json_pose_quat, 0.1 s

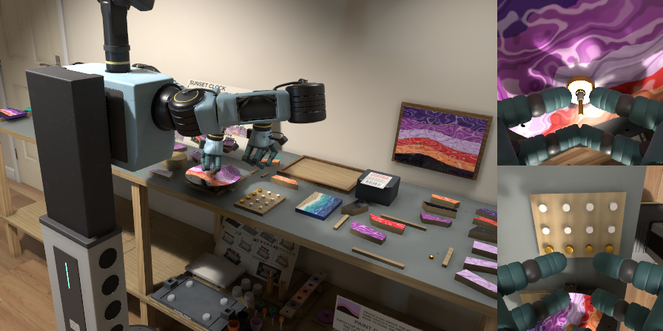R 396 -238 126, 0 0 -100, -100 0 0, 19, tips 19 -18 110, 19 17 109, -19 17 109, -19 -17 109. L 401 -16 44, -13 11 -98, -66 -76 0, 12, tips 19 14 109, 19 -14 108, -19 -5 107, -19 5 108. Base. Camera -676 -919 649, 77 52 -38, 57 -82 4
{"right": {"position": [0.396, -0.238, 0.126], "rotation": [0.002, -0.706, 0.708, 0.001], "gripper": 0.019, "thumb": [0.019, -0.018, 0.110], "index": [0.019, 0.017, 0.109], "middle": [-0.019, 0.017, 0.109], "ring": [-0.019, -0.017, 0.109]}, "left": {"position": [0.401, -0.016, 0.044], "rotation": [0.029, -0.933, 0.348, 0.083], "gripper": 0.012, "thumb": [0.019, 0.014, 0.109], "index": [0.019, -0.014, 0.108], "middle": [-0.019, -0.005, 0.107], "ring": [-0.019, 0.005, 0.108]}, "base": [0.000, 0.000, 0.000]}

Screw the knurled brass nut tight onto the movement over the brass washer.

{"right": {"position": [0.395, -0.238, 0.126], "rotation": [0.001, -0.707, 0.708, 0.000], "index": [0.019, 0.018, 0.109]}, "left": {"position": [0.403, -0.012, 0.043], "rotation": [0.037, -0.895, 0.438, 0.078], "gripper": 0.000, "thumb": [0.019, 0.006, 0.103], "index": [0.019, -0.002, 0.099], "middle": [-0.019, 0.005, 0.099], "ring": [-0.019, -0.006, 0.099]}}
